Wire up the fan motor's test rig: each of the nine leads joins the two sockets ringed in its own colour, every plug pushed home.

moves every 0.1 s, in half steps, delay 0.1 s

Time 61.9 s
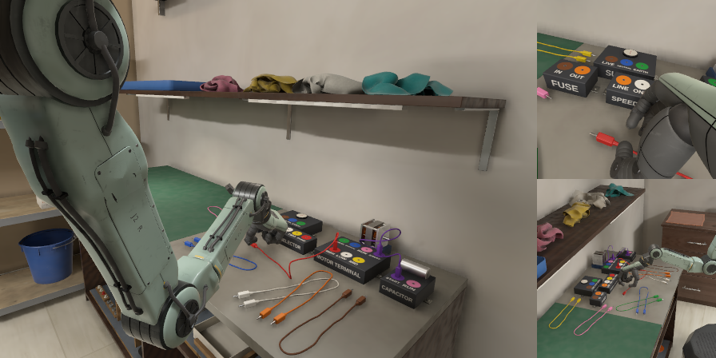C514 R495613480472590535579500562011t522535629i523577631m508553589r487548580e458589362

R501500502
R499502503
R491512513497502499500
R483524524496504497500
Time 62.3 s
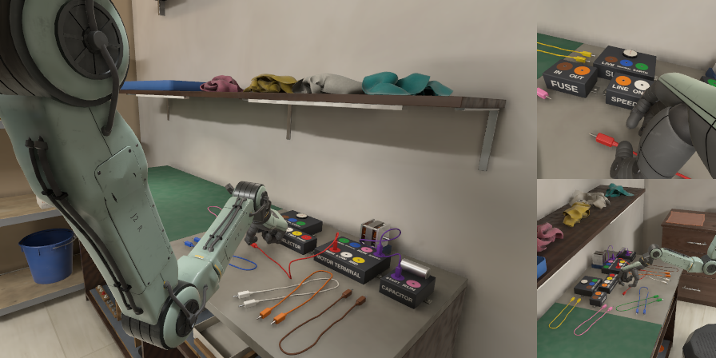C514 R495613480473590535579500562011t522535629i523577631m508553589r487548580e458589362

R481530525496504496500
R487532518
R492526511499502498500
R497518504t500501500i500499500
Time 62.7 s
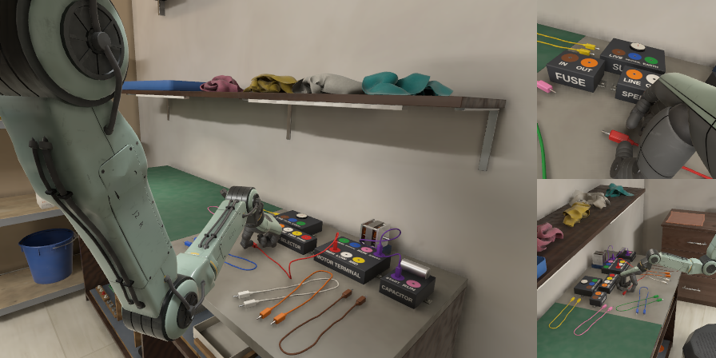C514 R492619485475591533580500560011t522535629i523577631m508553589r487548580e457588365

R500510500t500504500i500495500
Ri501495500
Rt500504500i501495500
Ri501495500
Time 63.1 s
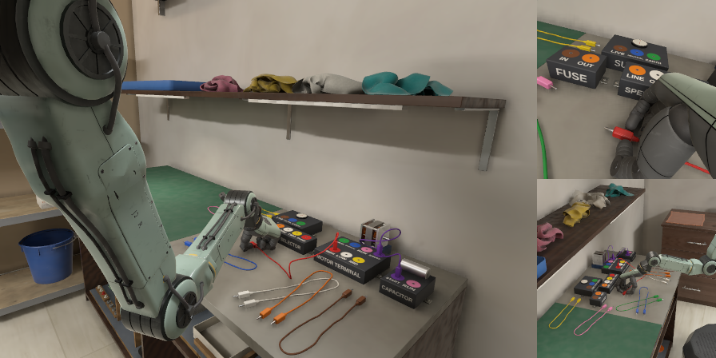C514 R491621485476591533581500559007t523537629i524574631m508553589r487548580e457588365

Ri500495500
Rt499502500i500495500
Rt499503500i500495500
Rt499500500i500499499
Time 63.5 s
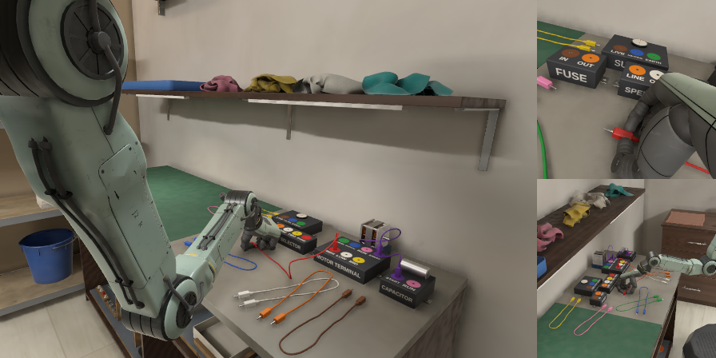C514 R491621486476591533581500559002t523540628i524569631m508553589r487548580e457588365

Rt500504498i501496497m500500497r500501497
Rt501508496i502492495m500500496r500500496
Rt501509496
Rt501509497i502491496m500500496r500500497
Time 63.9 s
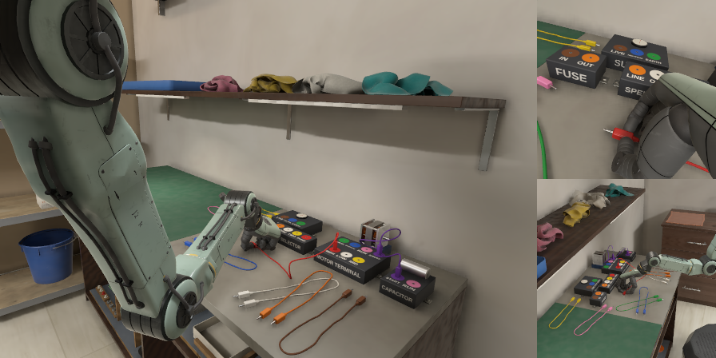C514 R491622486476591533581500559000t523541627i525567630m508553587r487549578e457588365

Rm500500496r500500497
Rm500500496r500500497
Ri501491495m500500496r500500497
Rm500500496r500501497
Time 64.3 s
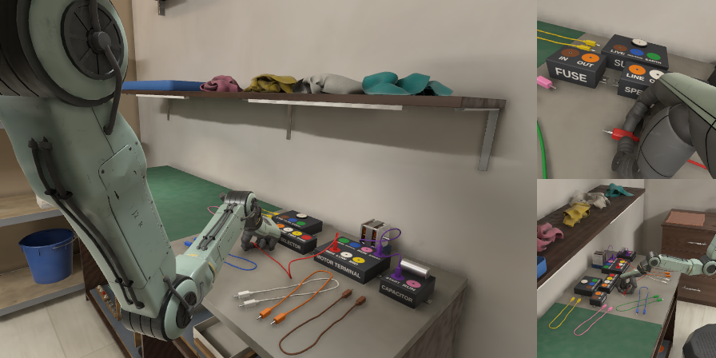C514 R491621485476591533581500559000t523541628i526567630m508553582r487548574e457588365

R500500500t501511496i501489494r500501497
R507476501496498496500t501513495i501487493m500501497r500501497
R514448502492496488500t501512495i501488493m500501497r500501497
R527430504486490471500t502513494i503487492
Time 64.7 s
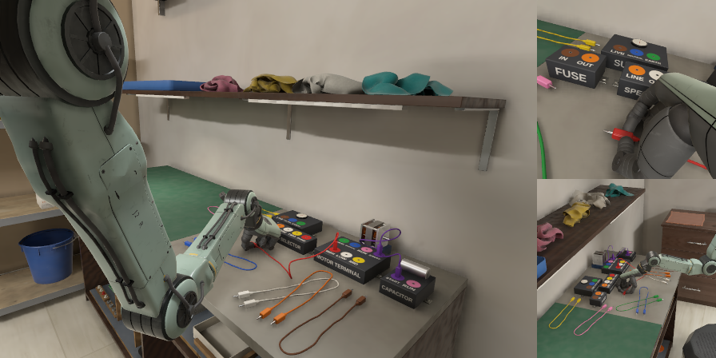C514 R492620485477592532580499560000t523541628i524567631m508553578r487549570e457588366

R538426504475482454500t502511495i503488493r500501498
R542434504469480446500t502513494i503487492r500502499
R543448505470480444500i501486492
R541458506470480445500t502515493i500485491
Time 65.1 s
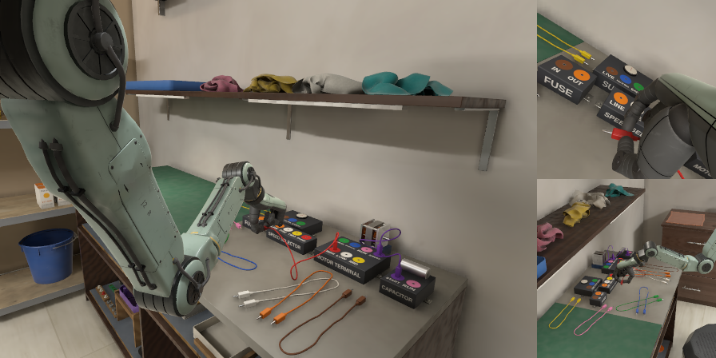C514 R501605485504599515571487569000t523542628i528567631m508554576r487551567e458584376

R540464504470480445500
R544470503470480444500
R546474502470482444500
R550480502470482445500
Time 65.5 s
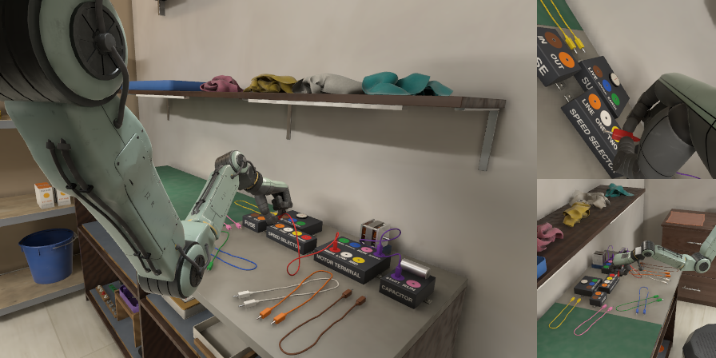C514 R512596486544590496551479583000t522541628i525567631m508554576r487552567e457580382

R555488502470480445500
R563502500470480445500
R566518498473480446500
R553540498479484459500
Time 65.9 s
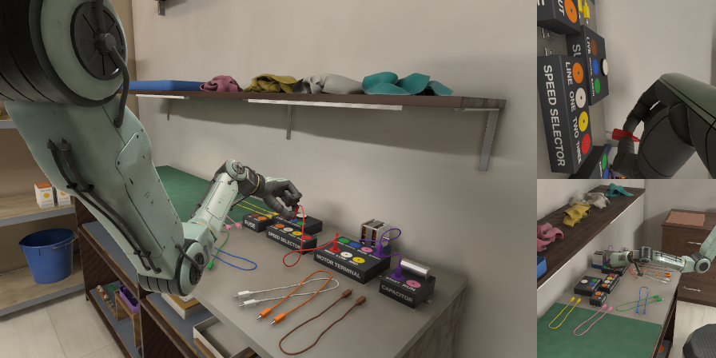C514 R526592485578562487530483594000t522541628i525567631m508554576r487552567e457580382

R530556498487490473500
R511540499493494486500
hold
Rt503513494i503486492
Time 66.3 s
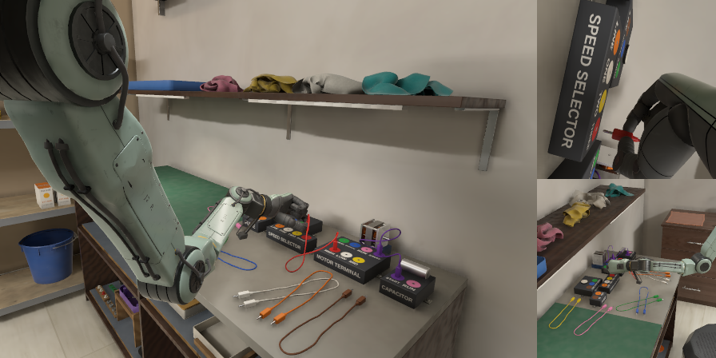C514 R535600485591540488518489598000t522541628i525567631m508554576r487552567e458582379

R501502497t503509496i502490494
R502502499t502507498i501492496
hold
hold
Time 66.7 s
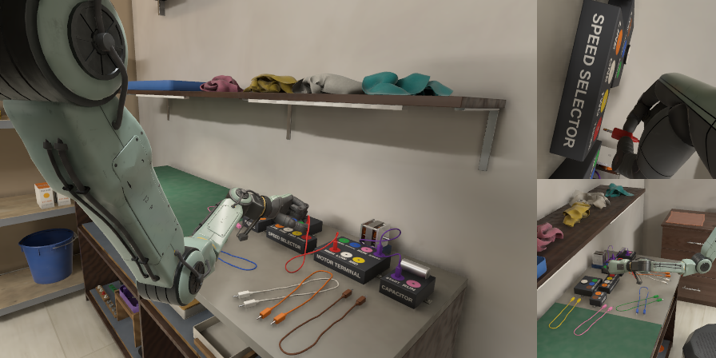C514 R535600485591540488518489598000t523541629i525567631m508554576r487552567e458582379

Rt501507497
R500500500498500496500
R497502499496500487500
R496504500495500485500
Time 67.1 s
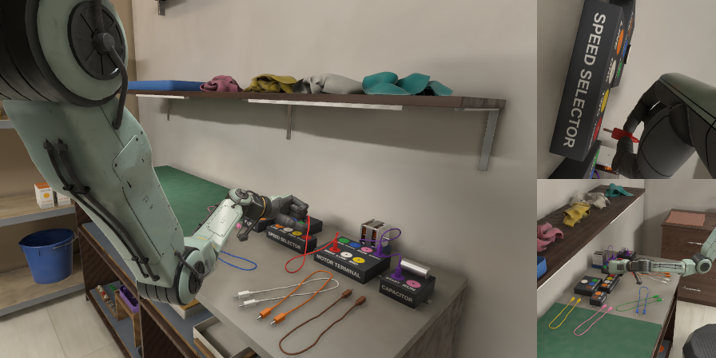C514 R535600485592538487518490598000t523541629i524567631m508554576r487552567e458582379

R496504502496500491500
R500504500
R502506499
R500510500
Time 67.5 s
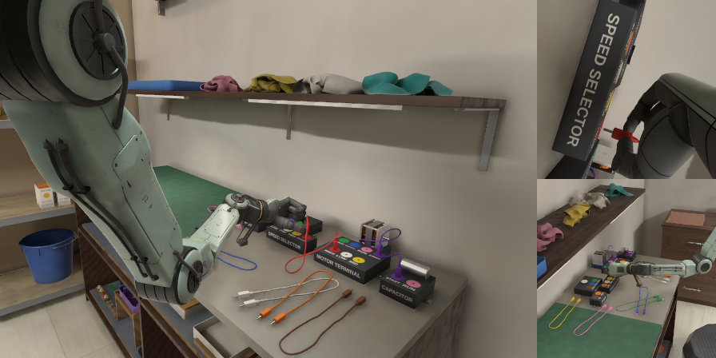C514 R534601485594532486517491598000t523541629i524567631m508554576r487552567e457582379

R500510500
R500508500
Rt502509496i502491494
Rt502510496i502489494
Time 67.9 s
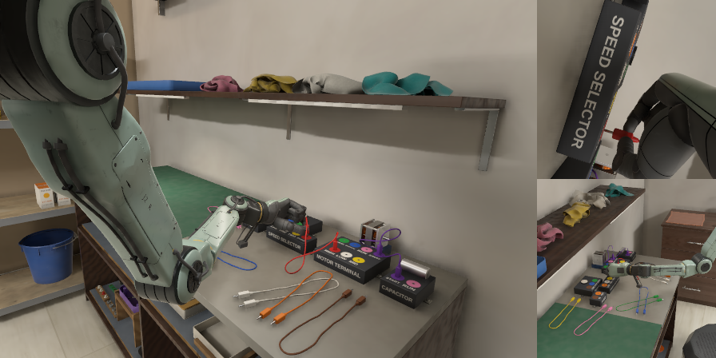C514 R534602485594532487517491598000t523541629i524567631m508554576r487552567e457582379

Rt502511495i502488493
Rt502513494i503487492
Rt502515493i503485491
R501502497
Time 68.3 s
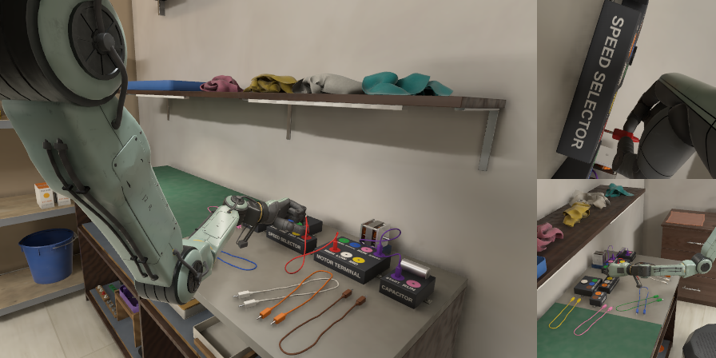C514 R534602485594532487517491598000t523542628i526567631m508554576r487552567e457582379

R499502498i501484490
R498502496t503514493
R496502497
R497504499t503511495i502488493
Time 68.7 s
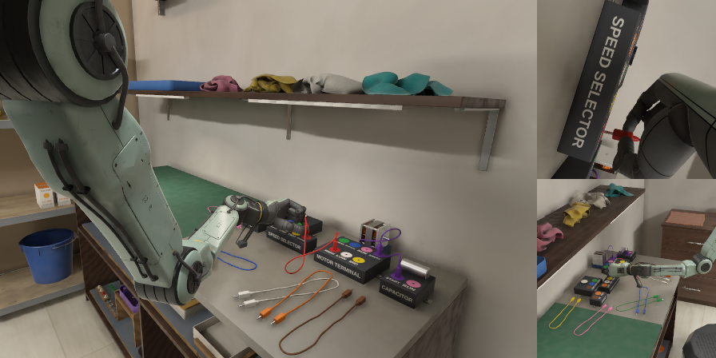C514 R534602485594532487517491598000t523542629i525567632m508554576r487552567e457582379

Rt502510496i502489494
Ri502488493
Rt502511495i501487492
R502504499t503513494i502486491
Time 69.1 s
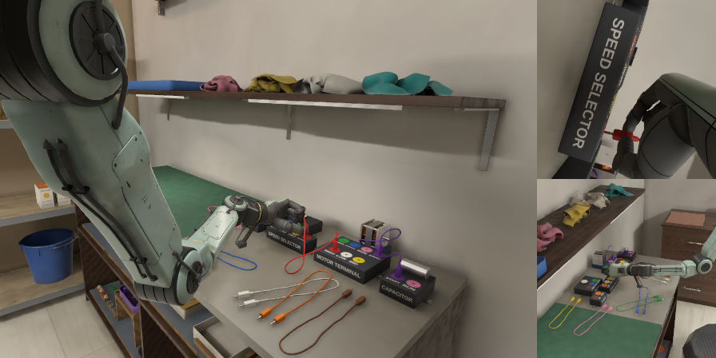C514 R534602485594532487517491598000t523542629i525567631m508554576r487552567e457582379

Rt503515493i503485491
hold
Ri501484490
hold
